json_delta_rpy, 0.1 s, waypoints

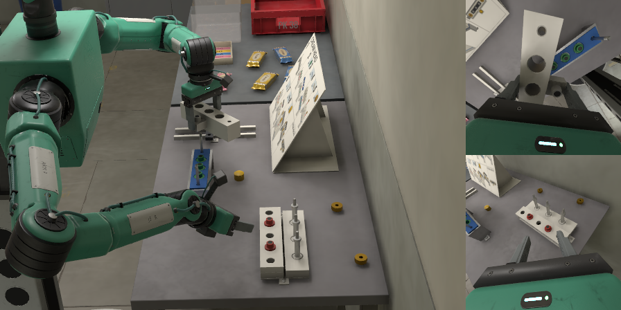R 494 -238 159, 56 57 -60, 72 -70 0, 56. L 395 233 180, 0 0 -100, -74 -67 0, 83. Base. Camera 558 -1699 1195, -4 86 -51, 100 2 -5

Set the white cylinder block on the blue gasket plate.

{"right": {"position": {"x": -0.2, "y": 0.4, "z": 0.5}, "rotation": {"roll": 0.0, "pitch": -0.1, "yaw": -0.2}}, "left": {"position": {"x": -9.2, "y": -19.0, "z": 7.0}, "rotation": {"roll": -0.2, "pitch": 0.2, "yaw": -9.9}, "grip": 0.66}, "base": {"forward": -0.2, "left": -0.4, "turn_left": 0.0}}
